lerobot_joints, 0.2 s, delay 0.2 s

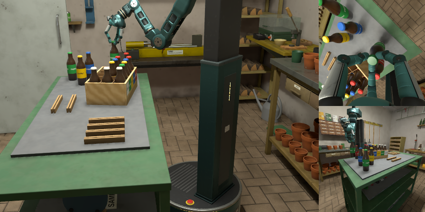R joints -11 26 117 38 -95 154, 515 183 1092, 16 25 -96, -51 -81 -29, 20, tips 0 -16 150, 17 10 151, -16 9 151. Torso joints 761. Base. Camera -983 1427 1422, 63 -69 -36, -74 -67 -1
{"j1.pos": -10.8, "j2.pos": 26.3, "j3.pos": 116.8, "j4.pos": 37.9, "j5.pos": -95.2, "j6.pos": 153.8, "grip.pos": 13, "thumb_x.pos": 0.0, "thumb_y.pos": -16.5, "thumb_z.pos": 150.1, "index_x.pos": 16.5, "index_y.pos": 9.5, "index_z.pos": 150.9, "middle_x.pos": -16.3, "middle_y.pos": 9.4, "middle_z.pos": 150.7, "t1.pos": 760.9, "forward.pos": 0.0, "left.pos": 0.0, "turn_left.pos": 0.0}

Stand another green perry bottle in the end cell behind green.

{"j1.pos": -20.0, "j2.pos": 33.1, "j3.pos": 122.5, "j4.pos": 39.7, "j5.pos": -105.2, "j6.pos": 161.5, "grip.pos": 3, "thumb_x.pos": 0.0, "thumb_y.pos": 6.4, "thumb_z.pos": 137.0, "index_x.pos": -16.0, "index_y.pos": -9.4, "index_z.pos": 126.0, "middle_x.pos": 15.3, "middle_y.pos": -8.8, "middle_z.pos": 126.6, "t1.pos": 761.0, "forward.pos": 0.0, "left.pos": 0.0, "turn_left.pos": 0.0}
